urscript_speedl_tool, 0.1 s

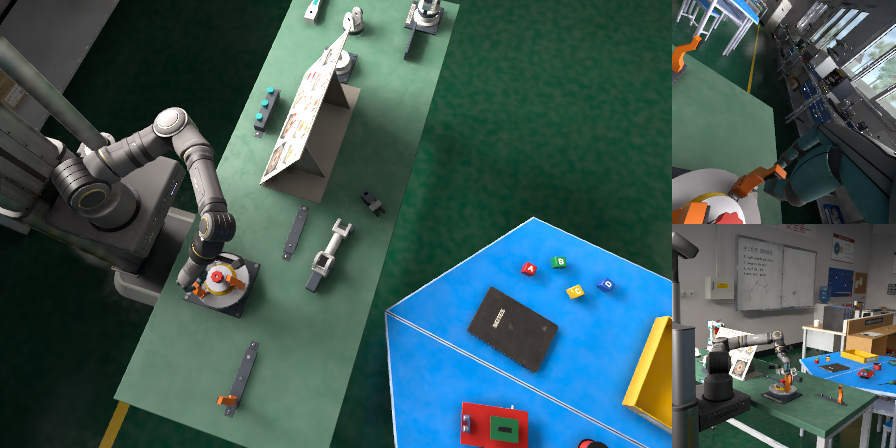R -351 1077 201, -11 99 -9, -74 -14 -66, 5, tips 12 26 105, 14 50 105, 5 38 53. Base. Camera 1212, 0 95 32, 100 0 0

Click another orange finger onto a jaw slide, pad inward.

speedl(in_tool([0.004, 0.010, -0.051, 0.00, 0.01, -0.04]), a=5)
rq_move(214)
set_thumb([0.000, -0.031, 0.000])
set_index([-0.005, 0.035, 0.000])
set_middle([0.000, 0.005, 0.021])
set_base([0.000, 0.000, 0.00])
